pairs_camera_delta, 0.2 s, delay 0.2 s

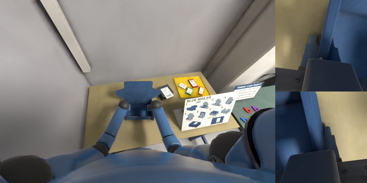R 127 159 955, 0 27 96, 100 -1 1, 13. L -116 158 954, -9 26 96, 100 1 9, 18. Base. Head -6 56. Camera 1759, 0 -56 -83

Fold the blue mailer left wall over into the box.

R: position x=-1 y=-3 z=+2 rotation rx=+1.5 ry=-0.3 rz=-0.4 grip=+17 | L: position x=-5 y=+13 z=+16 rotation rx=+1.0 ry=-1.5 rz=+0.4 grip=+12 | base forward=+0 left=+0 turn_left=+0.0 | head pan=+0.1 tilt=+0.0
